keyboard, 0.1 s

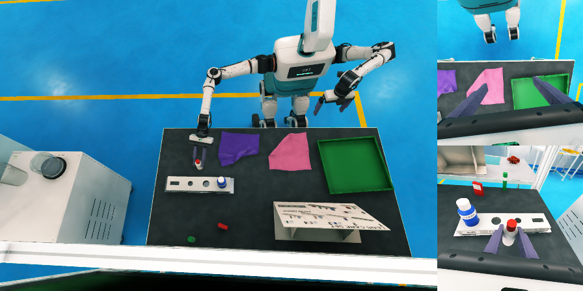R -217 1253 449, -18 62 -76, -97 0 23, 36. L 504 1105 677, 0 100 0, 100 0 9, 128. Base. Camera 1375, -7 91 41, 100 8 0

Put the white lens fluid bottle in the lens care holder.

R> s2 x2
